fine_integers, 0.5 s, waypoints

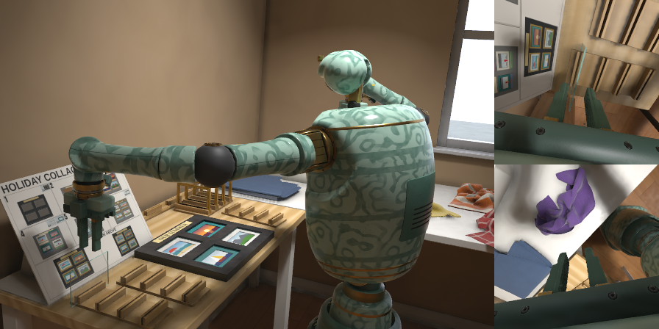R 321 -370 306, -1 1 -100, -96 29 1, 26. L 344 701 139, -1 1 -100, -94 -34 1, 26. Base. Camera -608 1219 605, 65 -72 -24, -73 -68 6
32125,-37003,30572,18688,-25203,-152,2576,34425,70119,13878,-25675,18058,229,2576,0,0,0

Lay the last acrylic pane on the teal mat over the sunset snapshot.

32137,-37023,30561,18686,-25203,-157,2576,34217,70315,8850,-25645,18040,-16,2576,-1,4,3
